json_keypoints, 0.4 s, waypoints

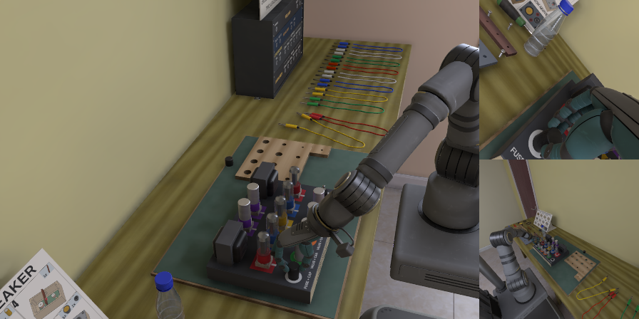R 358 353 86, 0 0 -100, 99 11 0, 20, tips 10 22 105, 18 52 105, 4 57 106. Base. Camera 194 988 781, 32 -77 -55, -94 -35 -5
{"arm": {"points": [358.3, 352.7, 206.1, 338.6, 350.4, 86.1, 378.2, 354.8, 86.1], "thumb": [9.5, 21.7, 104.8], "index": [18.3, 51.7, 104.5], "middle": [4.2, 56.8, 106.1]}, "base": [0.0, 0.0, 0.000]}

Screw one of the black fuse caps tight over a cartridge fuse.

{"arm": {"points": [370.1, 337.7, 269.9, 343.9, 334.8, 149.9, 396.7, 339.7, 150.0], "thumb": [12.8, 16.2, 103.8], "index": [17.4, 62.1, 104.8], "middle": [4.2, 61.8, 105.1]}, "base": [-0.1, 0.0, 0.000]}
